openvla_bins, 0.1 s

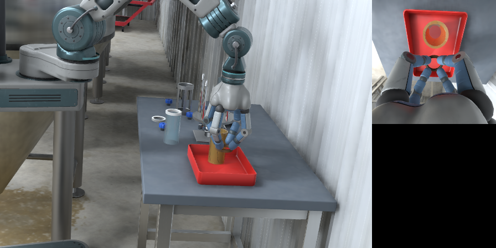R 101 44 1460, -10 94 31, 82 26 -52, 27, tips 0 -23 157, 23 0 157, 0 23 157, -23 0 158. Camera 577, 10 -95 -31

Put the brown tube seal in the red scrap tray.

128 132 129 128 129 128 20 128 128 128 128 128 128 128 128 128 128 128 128
